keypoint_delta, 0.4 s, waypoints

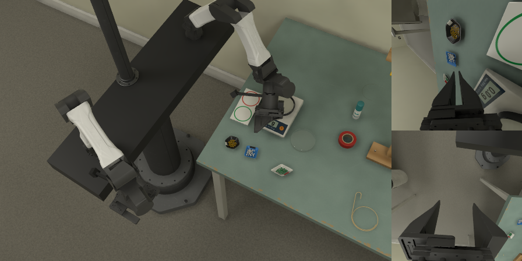R -344 1449 533, 0 100 -4, 54 4 84, 75. L 79 1601 847, -8 72 -69, 16 69 71, 9. Camera 1657, -8 88 47, 100 9 0

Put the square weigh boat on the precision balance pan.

L483545462511494490508492492
